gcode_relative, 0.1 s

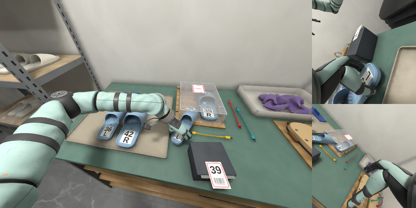R 334 -397 1136, 0 0 -100, 100 0 0, 81, tips 13 -10 103, 18 89 104, 3 90 105. L 457 -20 875, 19 -13 -97, 36 93 -5, 48, tips 12 -6 105, 18 -67 106, 3 -68 106. Base. Head 11 30. Camera 193 16 1299, 72 17 -67, 19 -98 -4

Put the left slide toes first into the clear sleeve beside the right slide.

T2 G91 G1 X12.0 Y-7.2 Z-1.2 A-0.1 B-0.4 C2.7 S33.5
